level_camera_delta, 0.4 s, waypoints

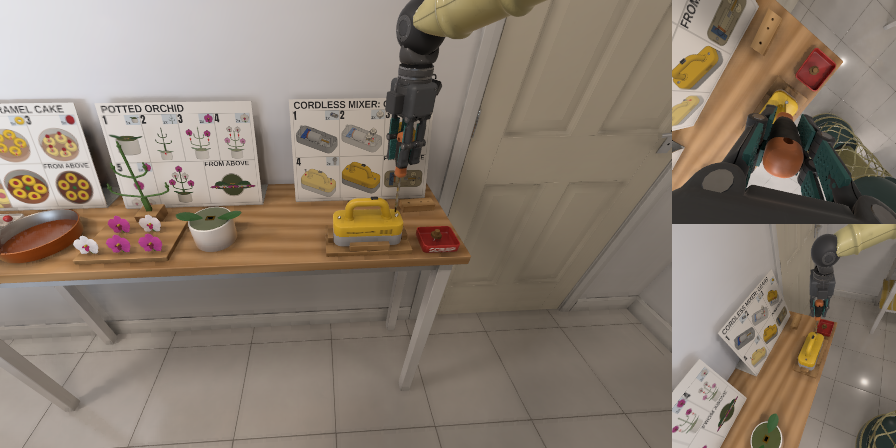R 149 266 598, 1 100 1, 39 1 -92, 30. Camera 515, 0 61 79, 100 0 0

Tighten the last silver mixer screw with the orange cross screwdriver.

R501496499500436500491
